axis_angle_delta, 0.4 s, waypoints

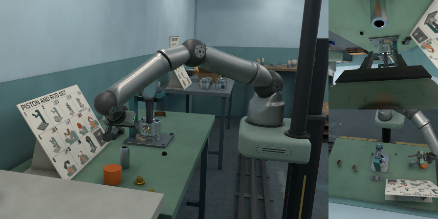R 546 283 923, 0 -81 -59, 100 0 0, 57. Camera 128 1315 1269, 25 -94 -24, -96 -26 1

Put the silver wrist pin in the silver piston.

position: 0.0 7.6 -3.7; rotation: 1.00 0.01 0.00 13.4
